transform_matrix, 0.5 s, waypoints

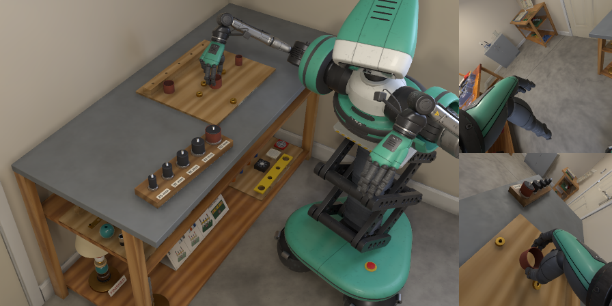R 222 -599 82, 0 -1 -100, 94 34 -1, 42, tips 15 17 124, 23 74 125, 6 74 125, -10 41 57, -22 41 51. L 441 250 308, 0 0 -100, -100 0 0, 96, tips 15 12 123, 21 -106 124, 4 -106 125, -13 -107 122, -28 -104 102. Base. Camera 1440 750 1337, -52 -54 -67, -73 69 1
right matrix: -0.338 0.941 -0.003 0.222 0.941 0.338 -0.011 -0.599 -0.009 -0.007 -1.000 0.082; gripper: 0.042; thumb: 0.015 0.017 0.124; index: 0.023 0.074 0.125; middle: 0.006 0.074 0.125; ring: -0.010 0.041 0.057; little: -0.022 0.041 0.051
left matrix: 0.000 -1.000 -0.001 0.441 -1.000 0.000 0.000 0.250 0.000 0.001 -1.000 0.308; gripper: 0.096; thumb: 0.015 0.012 0.123; index: 0.021 -0.106 0.124; middle: 0.004 -0.106 0.125; ring: -0.013 -0.107 0.122; little: -0.028 -0.104 0.102
base: 0.000 0.000 0.000

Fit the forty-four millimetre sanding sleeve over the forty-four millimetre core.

right matrix: -0.364 0.932 0.000 0.243 0.932 0.364 -0.004 -0.582 -0.004 -0.002 -1.000 0.086; gripper: 0.027; thumb: 0.016 0.029 0.122; index: 0.023 0.068 0.124; middle: 0.006 0.068 0.123; ring: -0.010 0.042 0.056; little: -0.021 0.041 0.051
left matrix: 0.000 -1.000 0.000 0.441 -1.000 0.000 0.000 0.250 0.000 0.000 -1.000 0.308
